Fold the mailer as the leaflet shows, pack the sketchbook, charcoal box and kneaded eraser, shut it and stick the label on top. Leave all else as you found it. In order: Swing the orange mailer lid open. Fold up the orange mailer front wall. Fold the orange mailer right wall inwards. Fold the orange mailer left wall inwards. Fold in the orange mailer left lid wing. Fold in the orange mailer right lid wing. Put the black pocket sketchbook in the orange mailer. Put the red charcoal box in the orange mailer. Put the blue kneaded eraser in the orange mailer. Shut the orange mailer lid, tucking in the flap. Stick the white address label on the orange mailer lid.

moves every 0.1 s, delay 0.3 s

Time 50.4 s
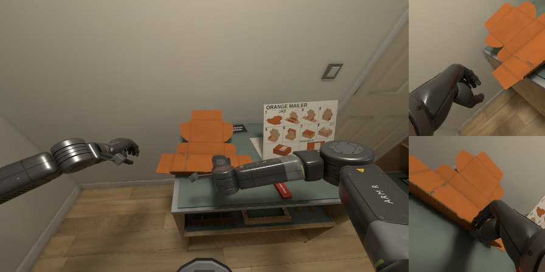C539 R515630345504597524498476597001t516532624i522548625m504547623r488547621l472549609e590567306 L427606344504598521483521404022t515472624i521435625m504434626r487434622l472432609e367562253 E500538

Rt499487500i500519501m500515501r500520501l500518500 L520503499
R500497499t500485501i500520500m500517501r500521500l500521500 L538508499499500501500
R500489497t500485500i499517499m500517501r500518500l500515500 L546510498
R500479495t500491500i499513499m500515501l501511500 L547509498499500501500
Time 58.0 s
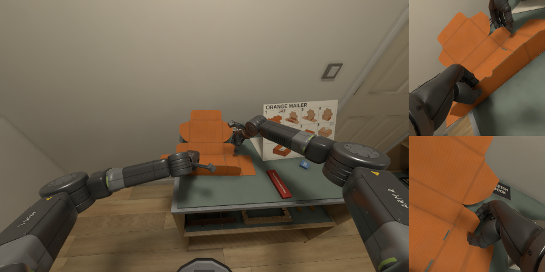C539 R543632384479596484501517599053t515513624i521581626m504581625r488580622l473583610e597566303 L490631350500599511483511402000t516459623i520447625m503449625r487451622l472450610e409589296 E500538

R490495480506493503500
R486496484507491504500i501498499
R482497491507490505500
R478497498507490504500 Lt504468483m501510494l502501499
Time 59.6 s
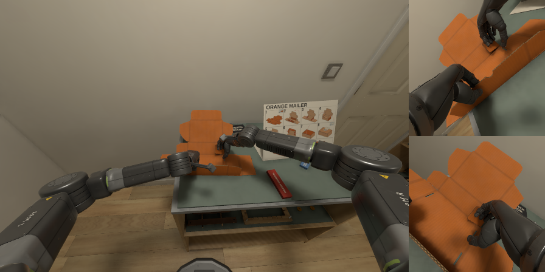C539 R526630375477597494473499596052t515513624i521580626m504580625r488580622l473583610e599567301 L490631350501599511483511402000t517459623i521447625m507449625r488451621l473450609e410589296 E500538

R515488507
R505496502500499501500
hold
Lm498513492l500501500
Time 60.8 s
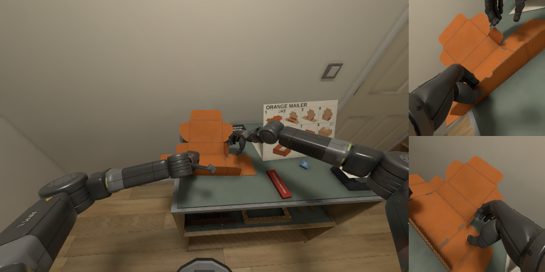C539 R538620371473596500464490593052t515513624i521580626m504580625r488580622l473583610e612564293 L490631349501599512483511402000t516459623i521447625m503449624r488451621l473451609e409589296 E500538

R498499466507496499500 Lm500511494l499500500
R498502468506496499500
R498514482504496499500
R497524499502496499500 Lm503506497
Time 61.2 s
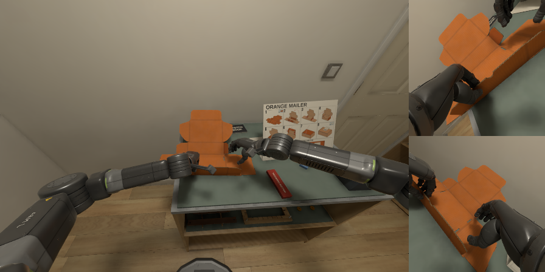C539 R537619354474596511458479588052t515513624i521580626m504580625r488580622l473583610e622565281 L490631349501599512483512402000t516459623i521447625m504449624r488452621l473451609e409589296 E500538

R497518513
R497507521
R495501523498497500500 Lm501510494
R491500522496495500500
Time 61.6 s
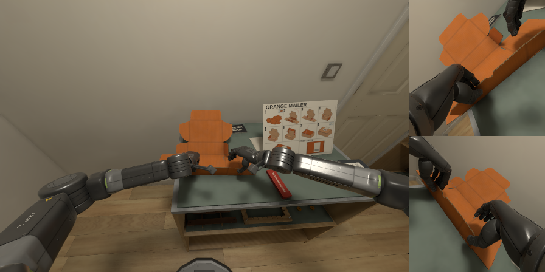C539 R536626351474596514453475585052t515513624i521580626m504580625r488580622l473583610e623568279 L490631349500599512483512402000t516459623i521447625m503449624r487452621l473451609e409589296 E500538

R487499520496494501500e482483524
R484499517495494501500t500502500e480486523 Lm503507496
R482499515494494500500t500503500
R479500511494493500500
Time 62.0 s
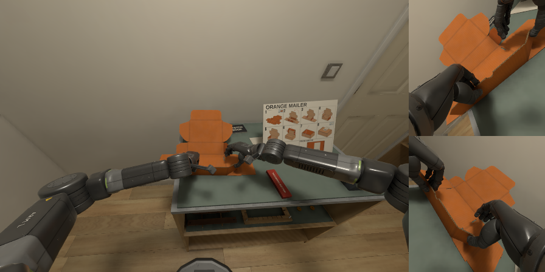C539 R533627360473596508449479583054t515511624i521580626m504580625r488580622l473583610e617566286 L490631349500599512483512402000t516459623i521447625m502450624r487451621l473451609e409589296 E500538

R477501505494492500500t500504500 Lm502510495
R476504500492492501500
R477504495491492500500t501504500 Lt504468483m501511494
R478502491492493500500
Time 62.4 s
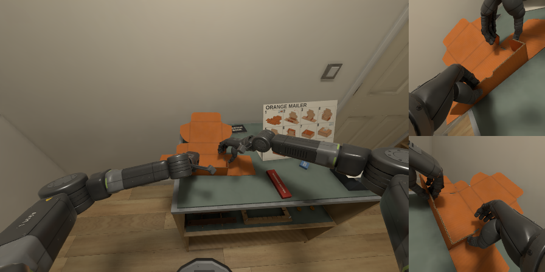C539 R524627366473596496439486578053t514512624i521580626m504580625r488580622l474583609e606563297 L490631349500599512483512402000t517459623i521447625m504449624r487451621l473451609e409589296 E500538

R481501486494495500500 Lm500512493
R486500485496497500500e495497504
R500496497502502501500
R514491511507508503500t502500501 Lm499513492
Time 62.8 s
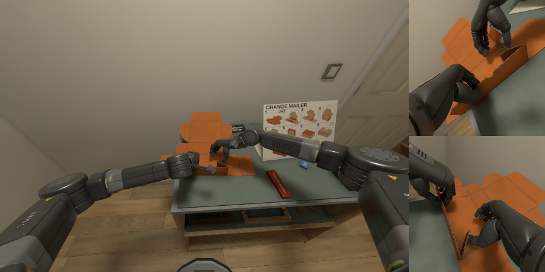C539 R516628363474595483432494573051t514515624i521580626m504580625r488580622l473583610e601566301 L490631349501599512483511402000t517459623i521447625m505449625r488452621l473451609e409589296 E500538

R521487513509510504500t501499501 L500506499
R522484509509510503500t501498500
R522482507509511503500
R521482504509511503500t500498500
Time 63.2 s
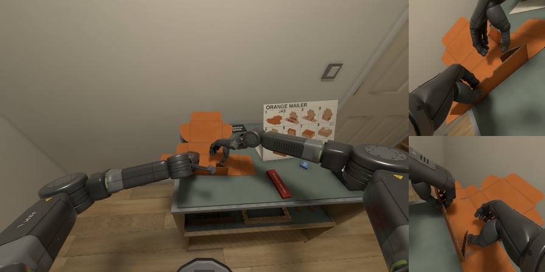C539 R518625364469595492438487577050t515515625i521580626m504580625r488580622l473583610e604564299 L490631349501599512483511402000t517459623i521447625m506449624r488452621l473451609e409589296 E500538

R520491496508511502500
R517501489507510501500
R516507486508511501500
R519508484509513501500
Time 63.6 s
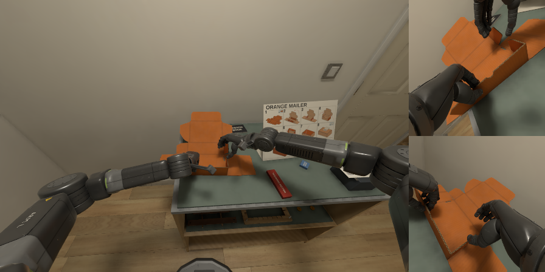C539 R528619366466594509452474584052t515513625i521580626m504580625r488580622l473583610e613560292 L490631349501599512483511402000t517459623i521447625m505449624r488452621l473451609e409589296 E500538

R522508483510515501500
R522507483511515500500
R521507483511515500500
R521508483511515501500
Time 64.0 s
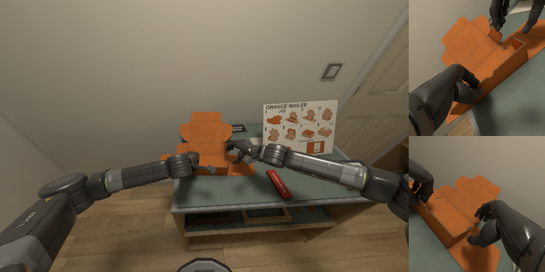C539 R535622360467591525466464587052t515513625i521580626m504580625r488580622l473583610e619570283 L490631349501599512483511402000t517459623i521447625m505449624r488452621l473451609e409589296 E500538

R521508483511514501500 L500504500
R520509483511514500500 L500498503
R520509482511515500500 L500491506e502492505
R520508483510515500500 L499486508
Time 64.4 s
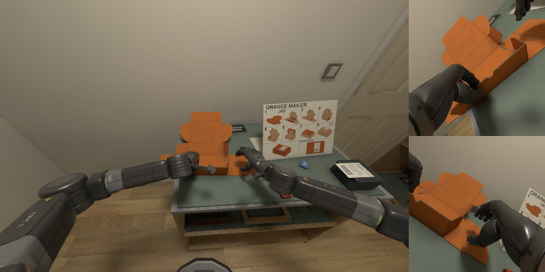C539 R544625354474585546486450585052t515513625i521580626m504580625r488580622l473583610e624583268 L490631349500599512483511402000t517459623i521447625m505449624r488452621l473451609e409589296 E500538

R520508483510514500500 L499484507
R519508482511514501500 L499484507
R516506484509512501500 L499486506
R508503492505507500500 L499493502
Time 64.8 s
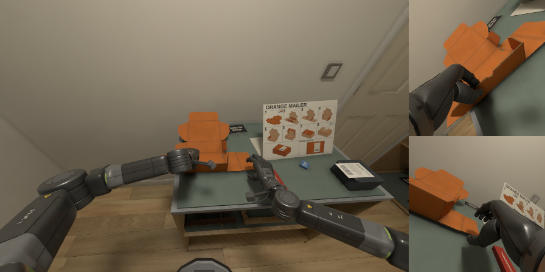C539 R555629346487575565507436576052t515513625i521580626m504580625r488580622l473583610e625592255 L490626351500599511483511402000t517459623i521447625m505450624r488453620l473451609e409586298 E500538

R501501498
L499499500
hold
R499499500
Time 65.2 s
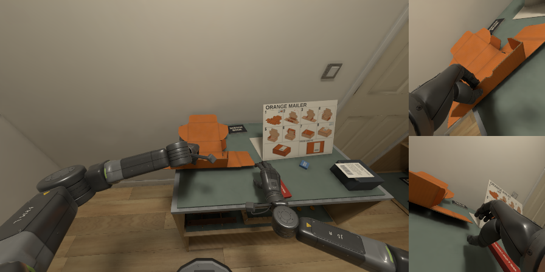C539 R560631342495569572516429569052t515513625i521580626m504580625r488580622l473583610e625595251 L489623353500599511483511402000t518459623i521447625m505450624r488453620l473451609e409584299 E500538

R499499501
R499502510500498500500e499498507
R500506521500497500500
R501508528500496500500
R501508529500496500500 Lt502468483m500511493
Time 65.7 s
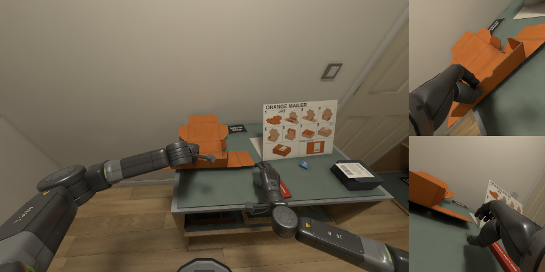C539 R560631343494569572516429569052t515513625i521580626m504580625r488580622l473583610e624595252 L489623353500599511483511402000t518459623i521447625m505450624r488453620l473451609e409584299 E500538

R500504527
R499501525 Lm501509495
R498499524 Lm502504498
R498499524e492502516 L499500499m502505497
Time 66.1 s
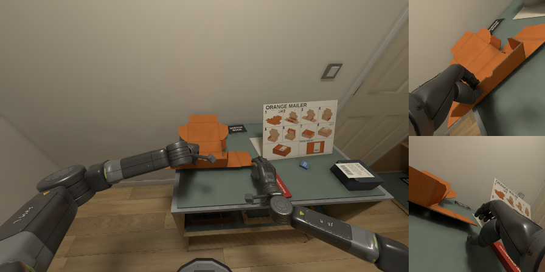C539 R560635355491569572512429570052t515513625i521580626m504580625r488580622l473583610e621597257 L489623353500599511483511402000t517460623i521447625m502450624r488453620l473451609e409584299 E500538

R498499515 L499504498m501508495
R499498505 L499508495
L499510494
L500511493
